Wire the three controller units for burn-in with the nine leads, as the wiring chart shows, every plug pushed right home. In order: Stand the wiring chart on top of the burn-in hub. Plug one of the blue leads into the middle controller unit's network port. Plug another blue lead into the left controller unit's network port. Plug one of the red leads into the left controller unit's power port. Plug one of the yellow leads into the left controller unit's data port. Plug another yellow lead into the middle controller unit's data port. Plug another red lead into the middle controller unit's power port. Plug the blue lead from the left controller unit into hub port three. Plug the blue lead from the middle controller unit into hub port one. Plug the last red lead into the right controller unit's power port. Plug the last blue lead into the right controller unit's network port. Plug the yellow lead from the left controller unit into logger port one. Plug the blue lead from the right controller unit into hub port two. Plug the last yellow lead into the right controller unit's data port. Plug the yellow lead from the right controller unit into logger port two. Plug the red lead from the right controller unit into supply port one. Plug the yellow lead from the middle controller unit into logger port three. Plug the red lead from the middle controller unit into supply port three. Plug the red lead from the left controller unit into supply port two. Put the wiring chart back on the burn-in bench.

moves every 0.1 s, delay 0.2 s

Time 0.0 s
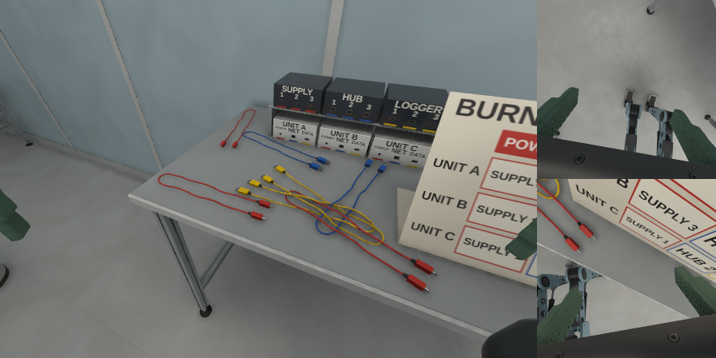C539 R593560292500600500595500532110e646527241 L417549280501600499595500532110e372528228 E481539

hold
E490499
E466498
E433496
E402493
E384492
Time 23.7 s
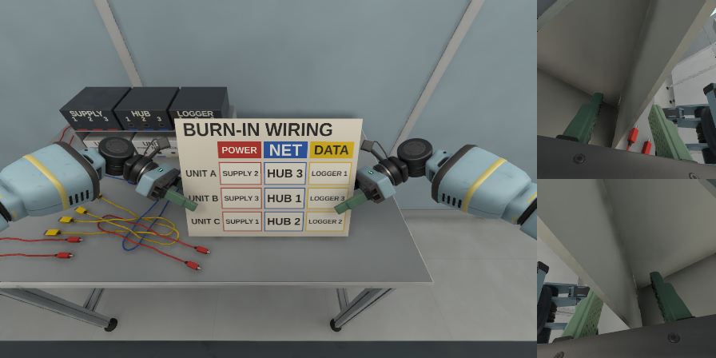C548 R540613330415546473500550586056e615568277 L456613330585546473500450414055e382565277 E500548

R500500500501500500460 L500499500500500500460
R500500500501500500460 L500499500500500500460
R500500500500500500460 L500500500500500500460
R500500500500500500467 L500500500500500500465
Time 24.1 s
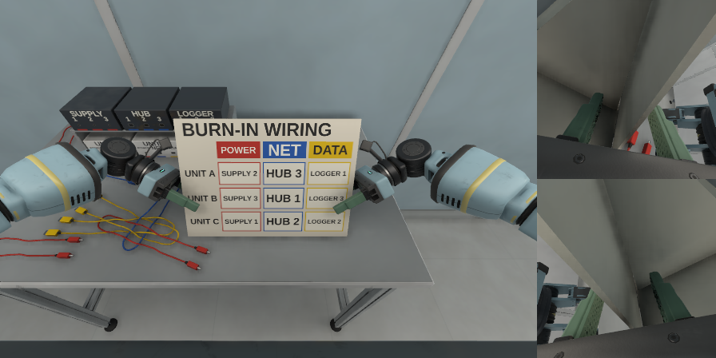C548 R540612330415546473500550587041e615568277 L456612330585546473500449414042e382565277 E500548

hold
hold
hold
hold
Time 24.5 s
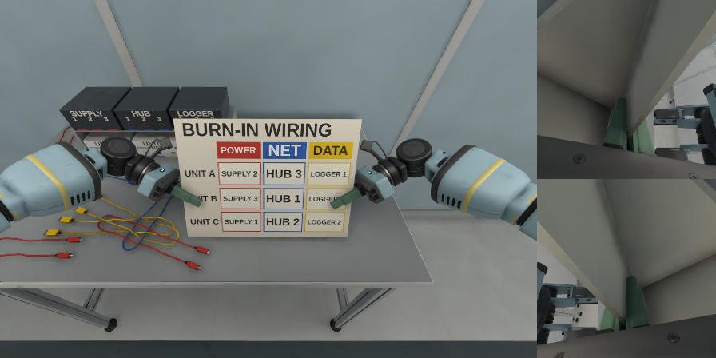C548 R540613330415547474501550587003e616568277 L456613330585546473500450414003e382565277 E500548

R500498499 L500498500
R500496499 L500496499
R500491498 L500492499e497492500
R499487497 L499488498
R500483496 L500483497
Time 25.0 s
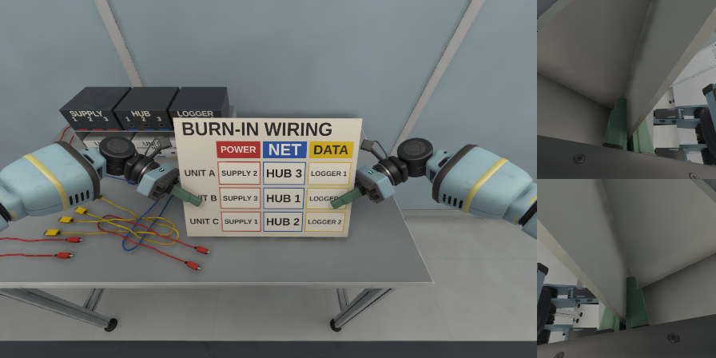C548 R540610330415547474501550587003e616567276 L456610330585546473500449414003e381564277 E500548

R500480496 L500479496
R500474496500499501500 L500474496
R500471496 L500471496
R500467497e507484499 L500468497
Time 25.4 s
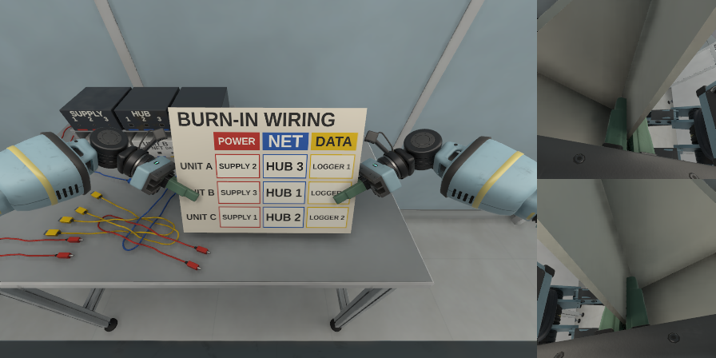C548 R540602328415546474501550587003e619564275 L456602328585546473500449414003e378560275 E500548

R500465497 L499466498e494483498
R500462498 L500463499
R501461499 L500461499
R500461500 L500461499
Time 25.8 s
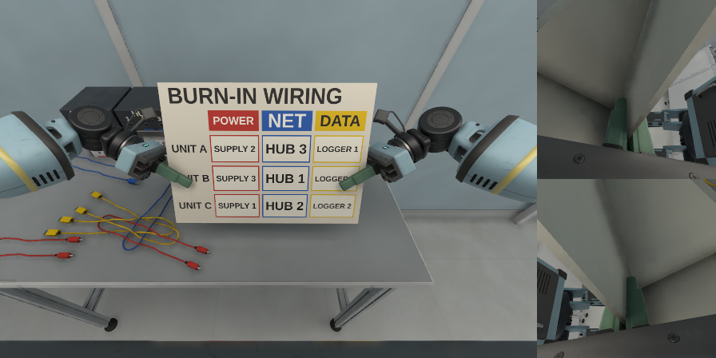C548 R540586327415546474501550587003e622556275 L456586328585546473500450414003e375553274 E500548

R500460500 L500459500
R500462500 L500462500e499483502
R501467500e501485502 L500467500
R500473500 L500473500
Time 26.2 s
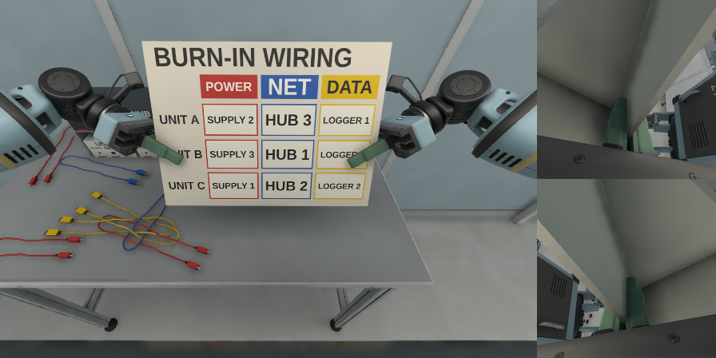C548 R540569327415546474500550587003e623551275 L456569327585546473500449414003e374546274 E500548

R500478500 L500478500501500500500
R500486500 L500486500
R500490500 L500491500
hold
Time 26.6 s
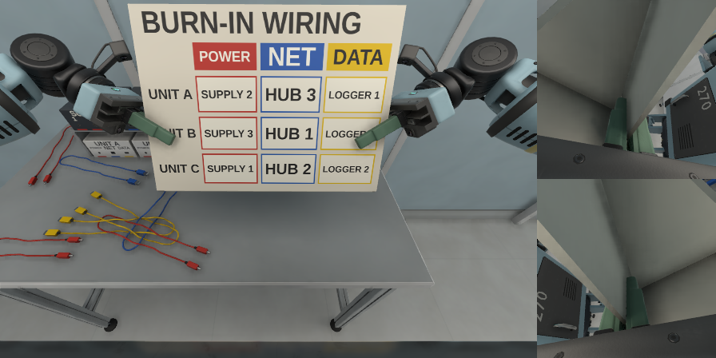C548 R540559327415546473500550587003e622546276 L456559327585546474500450414003e374542274 E500548

hold
L500500500
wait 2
B501502500
B504505500
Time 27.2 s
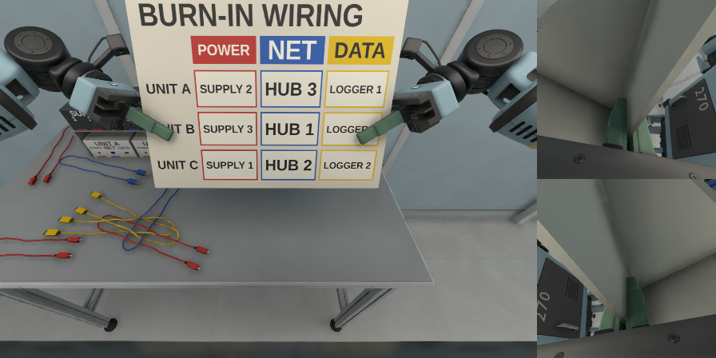C548 R540558327415546473500550587003e622546276 L456558327585546474500450414003e374542274 E500548

L499500501 B507509500
B510512500
B513516500
R500499500 B515519500
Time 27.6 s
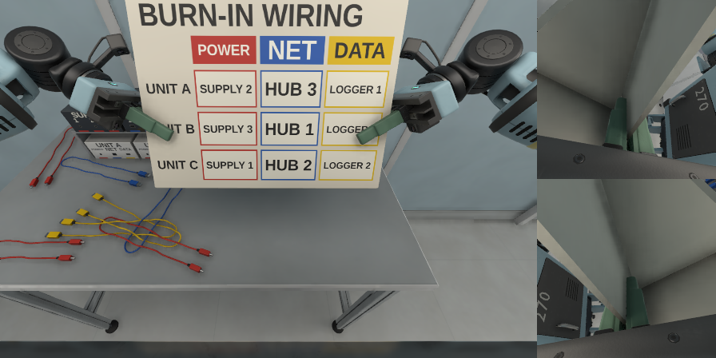C548 R540558327415546473500550587003e622546276 L456558327585546474500450414003e374542275 E500548

B517522500
B520525500
B522528500
B524530500
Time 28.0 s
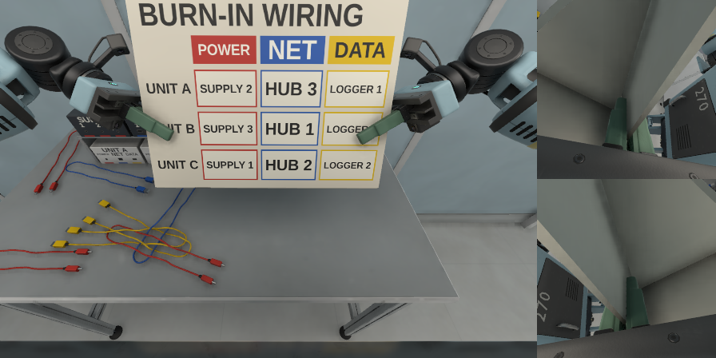C548 R540558327415546473500550587003e622546276 L456558327585546474500450414003e374542275 E500548

B525532500
B526533500
B528535500
B529536500
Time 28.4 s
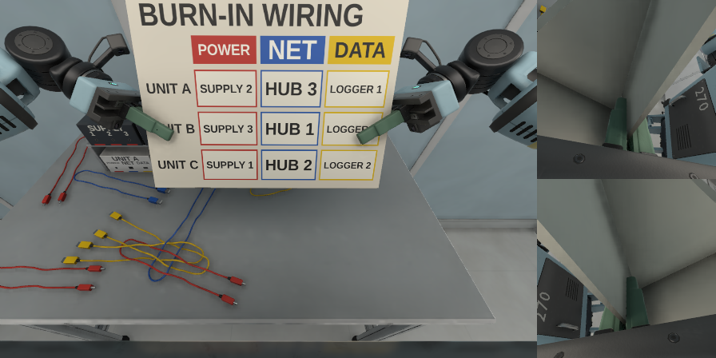C548 R540558327415546473500550587003e622546276 L456558327585546474500450414003e375542275 E500548

B529537500
B530538501
B530538501
B530538500
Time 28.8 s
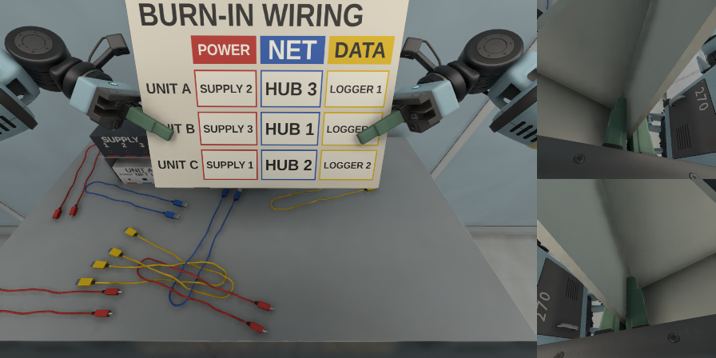C548 R540558327415546473500550587003e622546276 L456558327585546473500450414003e375542275 E500548

B529537500
B529536500
B528535500
B526534500
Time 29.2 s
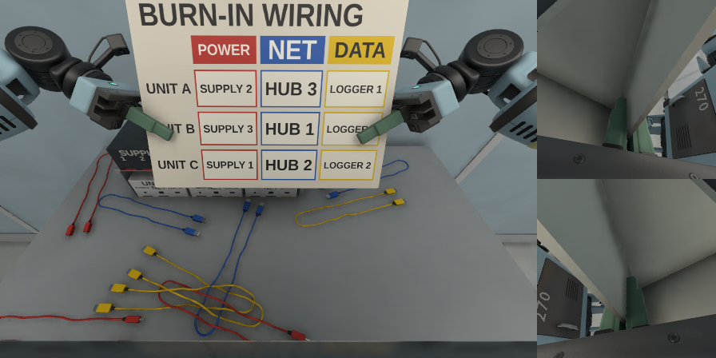C548 R540558327415546473500550587003e622546276 L456558327585546473500450414003e375542275 E500548

B525532500
B524530500
B522527500
B519524500
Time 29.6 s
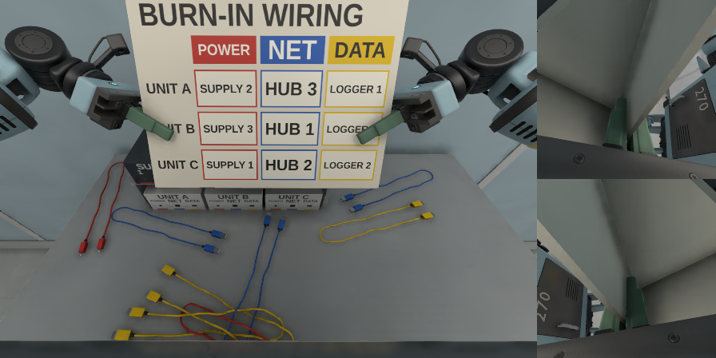C548 R540558327415546473500550587003e623546276 L456558327585546473500450414003e375542275 E500548

B517522500
B515519500
B512515500
B509512500
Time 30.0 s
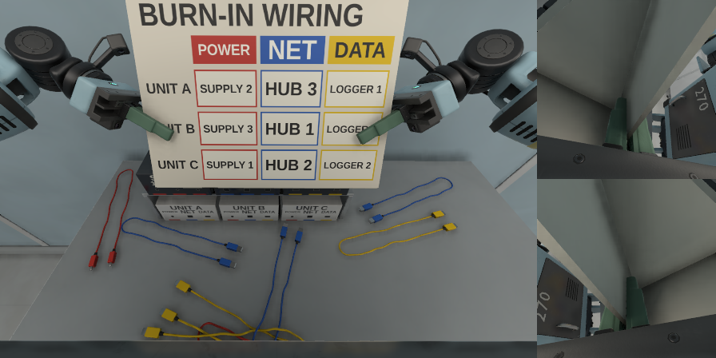C548 R540558327415546473500550587003e623546276 L456558327585546473500450414003e375542275 E500548

B507509500
B504505500
hold
hold
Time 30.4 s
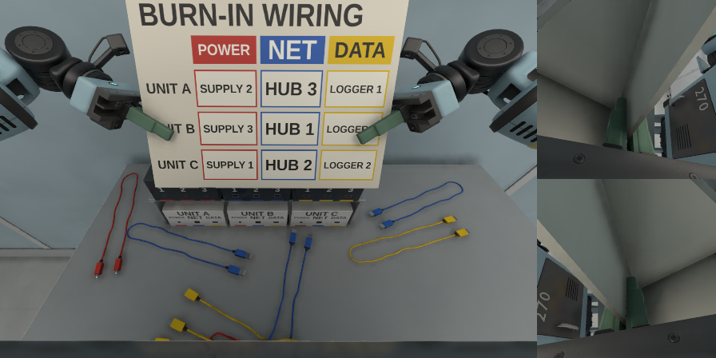C548 R540558327415546473500550587003e623546276 L456558327585546473500450414003e375542274 E500548

R501499502 L501499502
R500500507 L500500507
R499500514 L499501514
R499500518 L500501518
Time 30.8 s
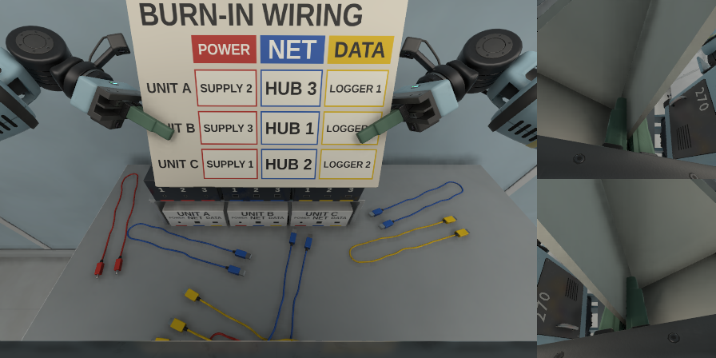C548 R540558329415546473500550587003e621546277 L456558329585546474500450414003e375542276 E500548

R500502519 L501502520
R500504518 L501504519
R500506516 L500506517e514508512
R499508514 L500508514
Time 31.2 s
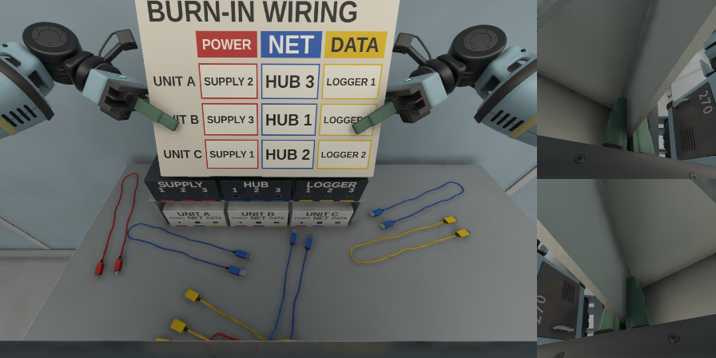C548 R540559337415546473500550587003e616546282 L456559337585546473500450414003e381543281 E500548

R499509508 L500510509
R500509503 L500509504
R500508500 L501508501
R500506499 L501507500
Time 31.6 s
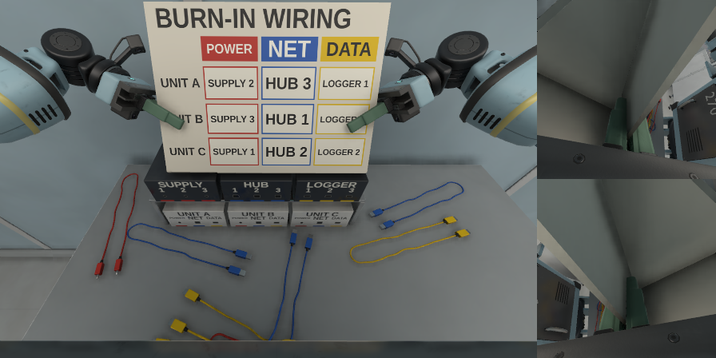C548 R540563341415546473500550587003e612548284 L456563341585546473500450414003e385546284 E500548

R499504499 L500505500
R499503499 L500503500
hold
hold
R499502499 L500501500
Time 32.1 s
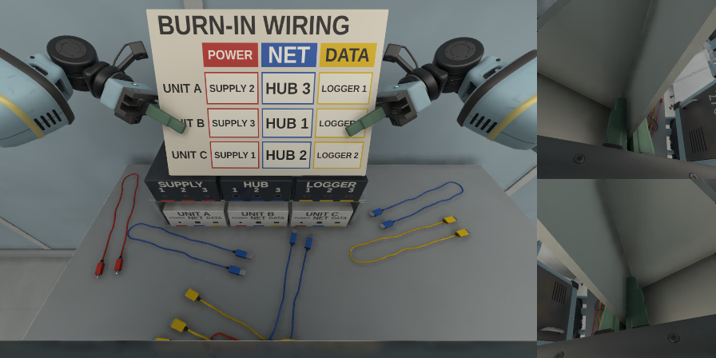C548 R540565341415546474500549587003e612548285 L456565342585546474500450413003e385547284 E500548

R499500499500500500540 L500500499500500500540
R499500499500500500540 L500499499500500500540
R500499499500500500533 L500499499500500500535
hold
hold
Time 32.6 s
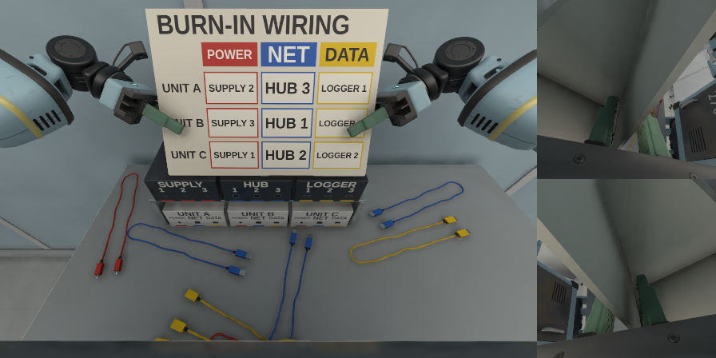C548 R540565341415546474500549587040e613548284 L456565341585546473500450413038e385547284 E500548

hold
R501500500
R505500500 L496499500
R511499499e505496497 L489498499
R519497498e508494495 L481497498
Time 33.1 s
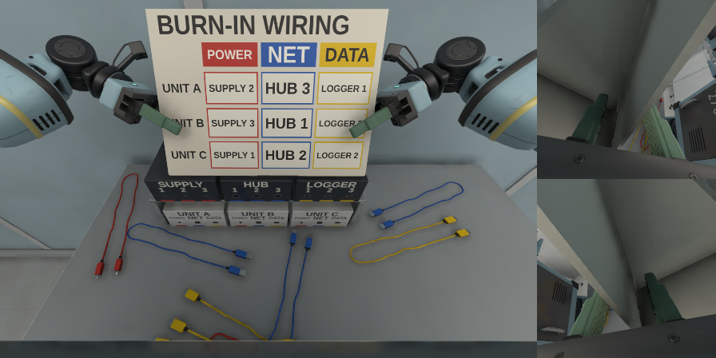C548 R541565341415546474500550587044e613548284 L455565341585546474500450413044e385547283 E500548

R525496498 L474496498
R529496498 L471496498
R528496498 L472497498e492494494
R521497499 L479497499e495494496
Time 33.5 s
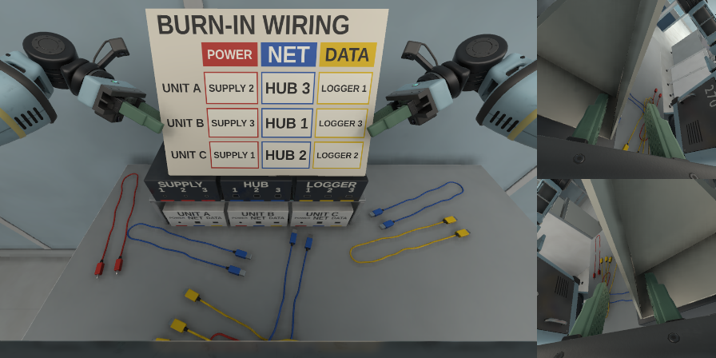C548 R551563340415546474500549587044e617547281 L445563340585546474500450413044e381546281 E500548

R513498499 L486498499
R507500500499500500500 L493500499
L498500500
hold
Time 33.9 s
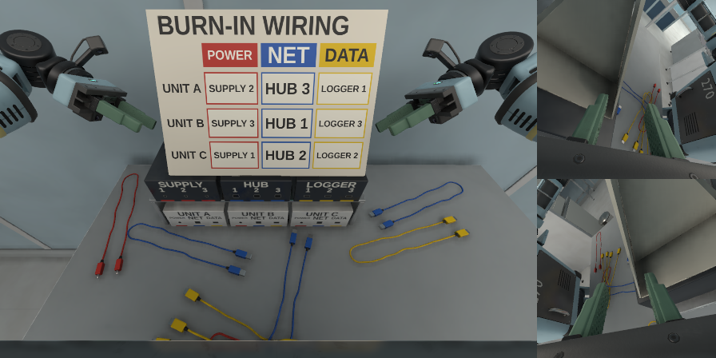C548 R558562340415546474500550587044e619546279 L438563340585546474500450413044e379545279 E500548

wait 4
R499500500
hold
hold
hold
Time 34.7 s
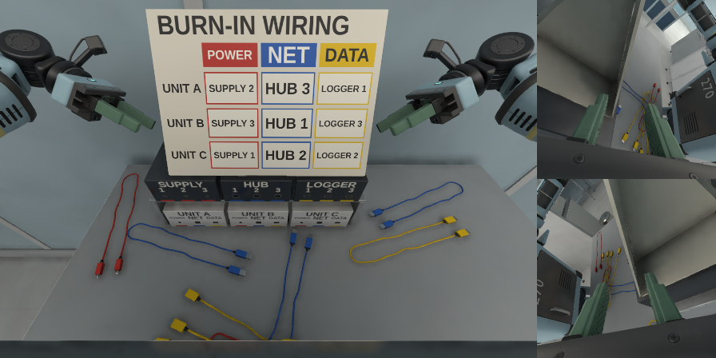C548 R558562340415546474500550587044e619546280 L438562340585546473500450413044e379545279 E500548

R502500495 L498500494
R503500488501501499500 L497500487500499501500
R505500477501503498500 L495500477501497502500
R508500467502505497500 L492500468502495504500
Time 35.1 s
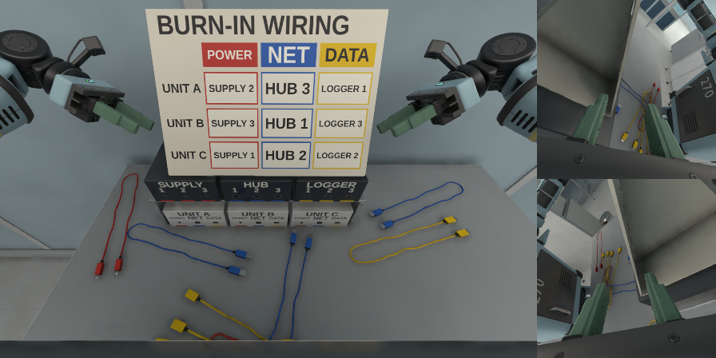C548 R558562336415547475502549587044e621547277 L438562336585547475502450413044e377545276 E500548

R510500461504509494500e535492455 L490501461503491507500
R511500459505513491500 L490501459505487509500
R513503463505517487500 L487503464506483513500
R518507471506520484500 L484507471506479516500
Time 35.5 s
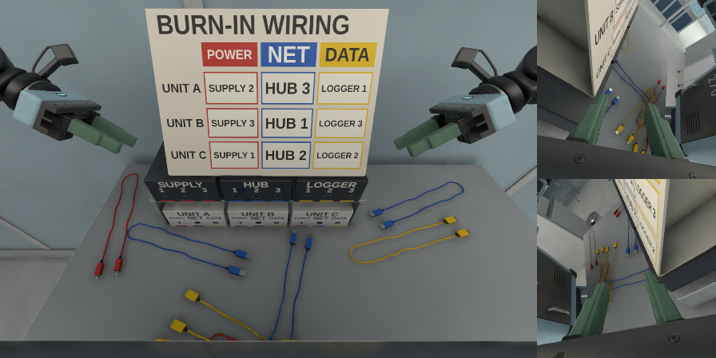C548 R563563319419558492522543588044e636544258 L433563319581558492522457412044e362544257 E500548

R524514481505522483500 L479514481505478517500
R528520488503522483500 L475519488503478518500
R531523494501522482500 L471522494501478518500
R533524497500522482500 L469525496499478518500
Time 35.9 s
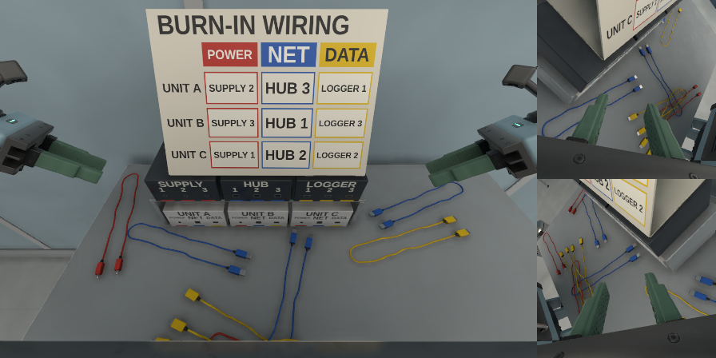C548 R572568311436575517555529578044e644541237 L425568312564575517555471422044e355540236 E500548

R533525497498522482500 L469526497497478518500
R533525497495522482500 L470525497496478518500
R531523498495521484500 L472523498495480516500
R526519498495518486500 L475520498495482514500
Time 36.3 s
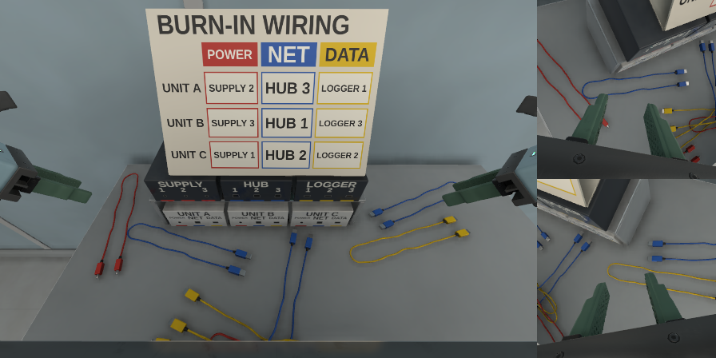C548 R586579310468589531584512554044e645540229 L412579310532590531584489446044e353540229 E500548

R519514498496513490500 L482514498496487510500
R511508499497508494500 L489508499497492506500
R505504499 L495504499
hold
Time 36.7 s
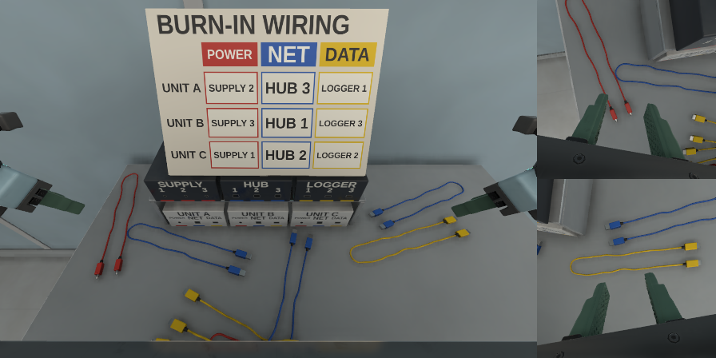C548 R595586309488595530594501535044e645541230 L403586309511595529594500465044e353541230 E500548

R500500500
hold
B499500500
B492497500
B478491500
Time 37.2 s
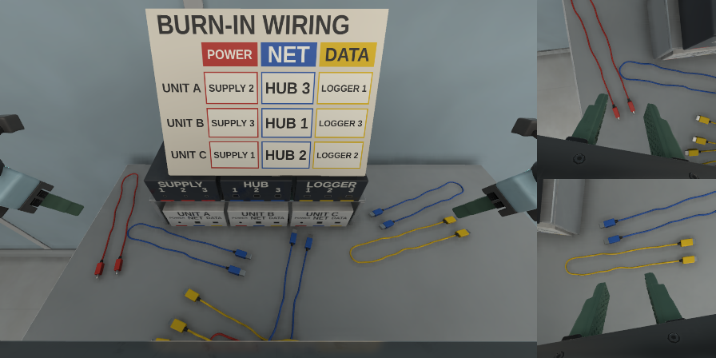C548 R595586308489595529594500534044e645541230 L403586309511595529594500466044e353541230 E500548

B464485500
B455481500
B454481500
B461484500
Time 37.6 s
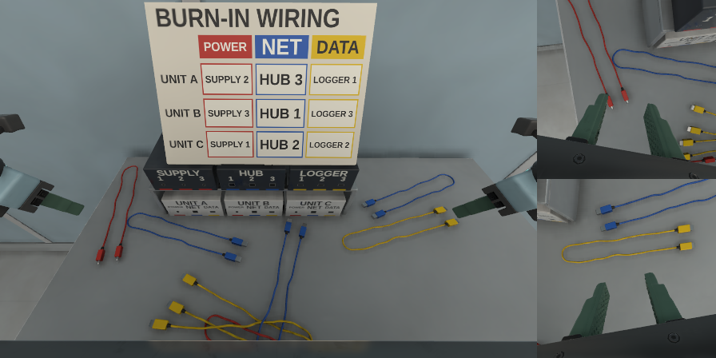C548 R595586308489595529594500534044e645541230 L403586309511595529594500465044e353541230 E500548

B474489500
hold
hold
hold
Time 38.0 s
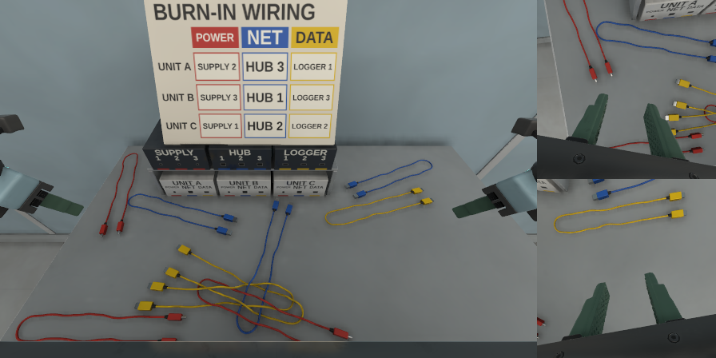C547 R595586309489595530594500534044e644541231 L403586309511595530594500465044e353541231 E500548

hold
hold
hold
hold
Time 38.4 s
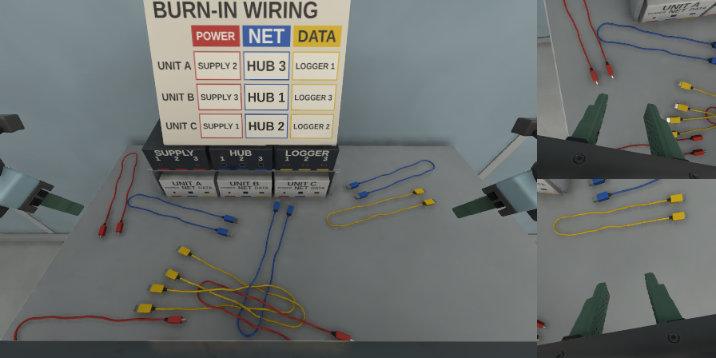C548 R595586309489595529594500534044e645541231 L403586309511595529594500465044e353541230 E500548

hold
hold
hold
R495502501500501500484
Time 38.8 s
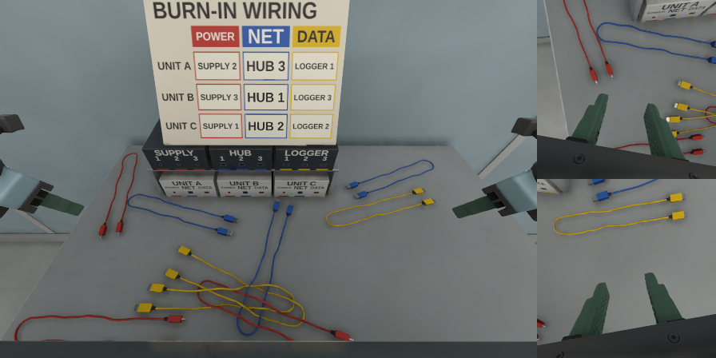C548 R595586308489595529594500534044e645541230 L403586309511595529594500465044e354541230 E500548

R488504503501502500500
R477507506502504500500
R468510509502506501500
R460513511502507501500
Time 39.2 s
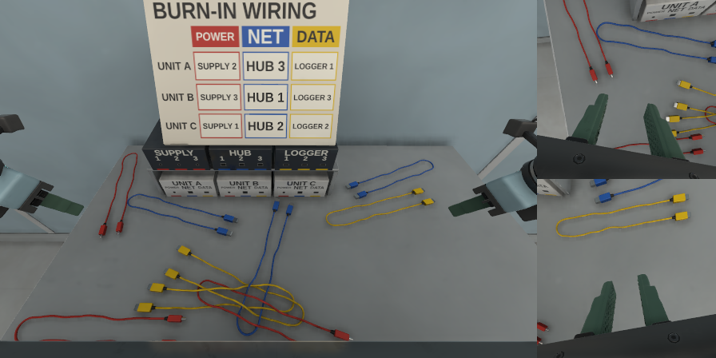C548 R590588310490595531595500531028e644542235 L403586309511595529594500465044e353541230 E500548

R456514512503507501500
R454515512503508501500
R454515512503508501500e477511547
R454514512503508500500e473511547
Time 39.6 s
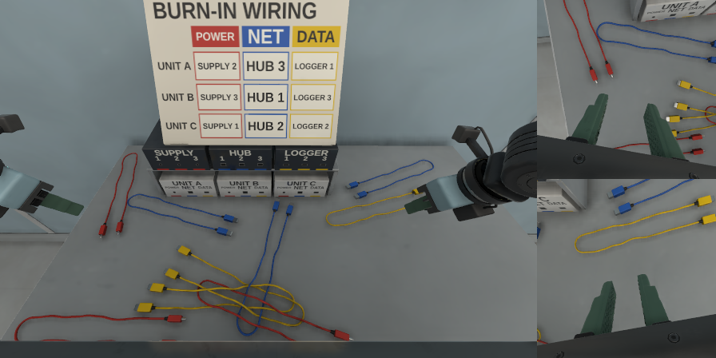C548 R571594315493593535598500520028e638547253 L403586309511595529594500465044e353541230 E500548

R454514512503508500500e468513546
R454515512503508501500e465515543
R454515513504508501500e461516540
R454514512504508500500e457516537
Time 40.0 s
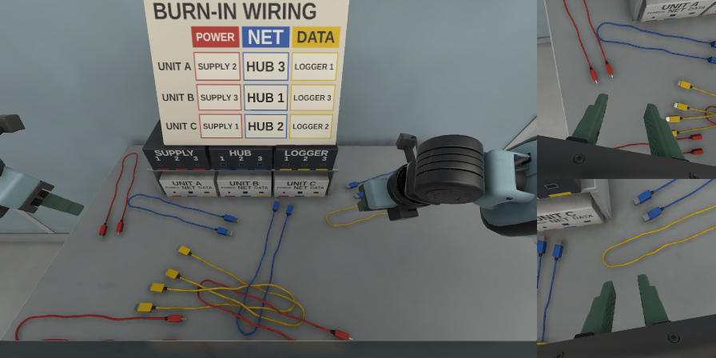C548 R548602322498592540600500506028e624552273 L403586309511595529594500465044e353541230 E500548

R454514512503508500500e454515533
R454515512503508500500e452515529
R455514513503508500500e451514525
R454515512503508500500e450513521
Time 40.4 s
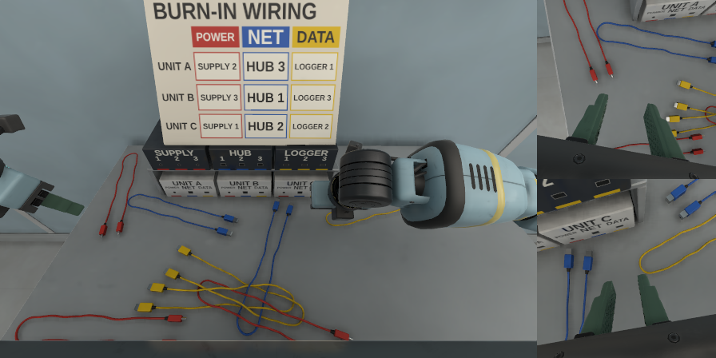C548 R530608327503590544600499494028e603559289 L403586309511595529594500465044e353541230 E500548

R455515512503508500500e449512517
R458515512504508500500e453511512
R463517511503507501500
R474517510502505500500
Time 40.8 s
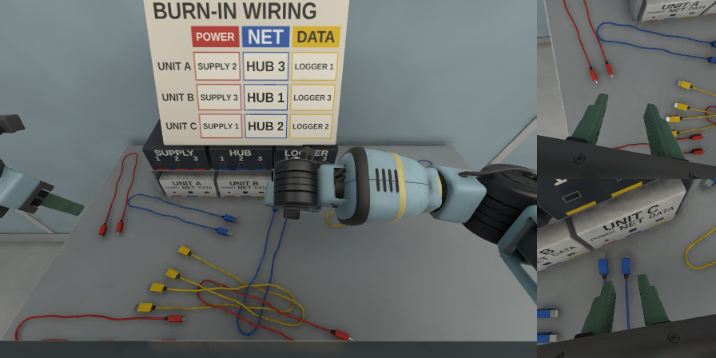C548 R509616333510587548598499480028e581565296 L403586309511595529594500465044e354541230 E500548

R484516509502503500500
R493512507
R499508504
R500503502500500500500
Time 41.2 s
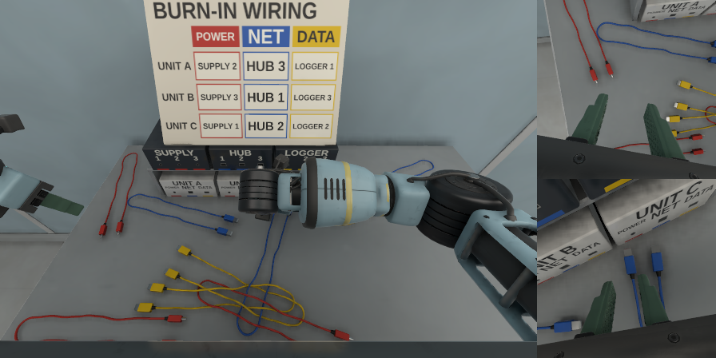C548 R503622336512587549597500476028e571569297 L403586309511595529594500465044e354541230 E500548

hold
R500500500
hold
hold
hold
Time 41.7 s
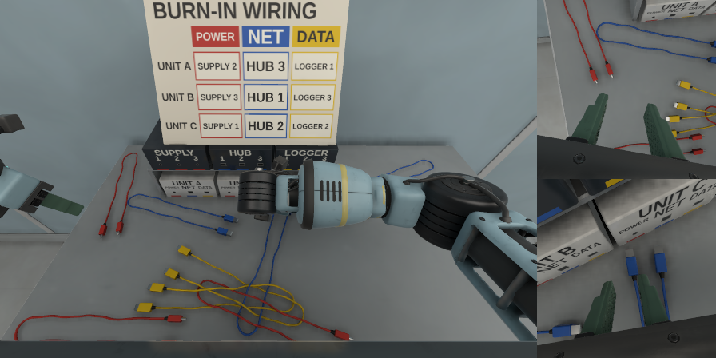C548 R503623337512587549597500476028e570569296 L403586309511595529594500465044e353541230 E500548

hold
hold
R501500500
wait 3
R501502501
R502506503500501500500
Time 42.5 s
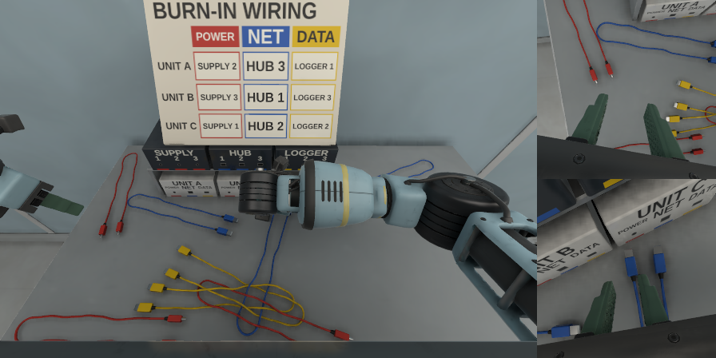C548 R503623337512587549597500476028e571569296 L403586309511595529594500465044e353541230 E500548

R504511505
R505514506500501500500
R505515507
R504514508500501500500e501503499
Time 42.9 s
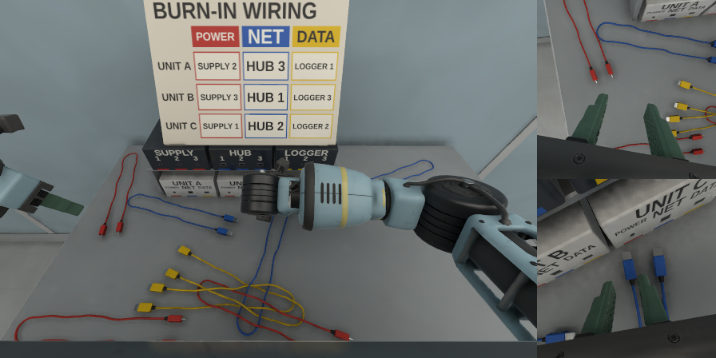C548 R504627339513587548597500474028e571571296 L403586309511595529594500465044e353541230 E500548

R504512507e500502499
R502510505e500502499
R501507504
R500504502
